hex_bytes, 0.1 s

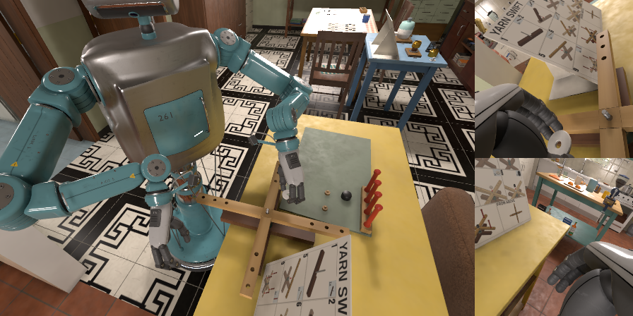R -167 566 257, 32 94 -12, -26 -3 -96, 51, tips 15 14 124, 21 79 126, 4 80 126. L 125 543 413, 0 100 0, -33 0 94, 31, tips 15 -24 124, 21 -69 125, 4 -70 125. Base. Camera 678, -3 69 72, 100 4 0

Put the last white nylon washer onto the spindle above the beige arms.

80080080080080080078C8008008008008008008008008008F97DC80D800800800B20800800800800800800800800800800800800
